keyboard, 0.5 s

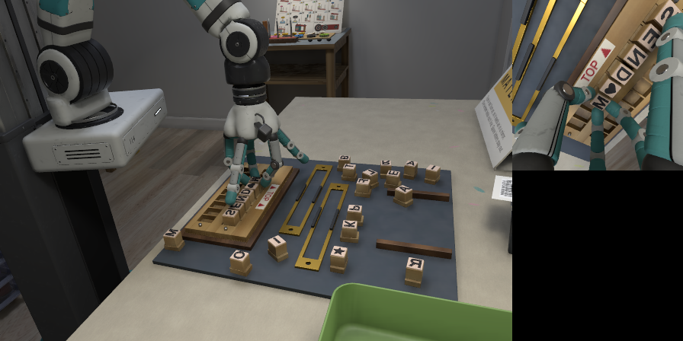R -34 363 693, -2 100 -8, -76 4 65, 20, tips 0 -19 146, 107 -35 134, 11 16 147, -10 13 146, -107 -35 134. Base. Camera 408, -4 45 89, 100 10 0

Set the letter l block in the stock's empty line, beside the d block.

> z5 thumb 0 -5 1 index -3 0 3 middle 2 4 0 ring -1 2 0 little 3 0 3
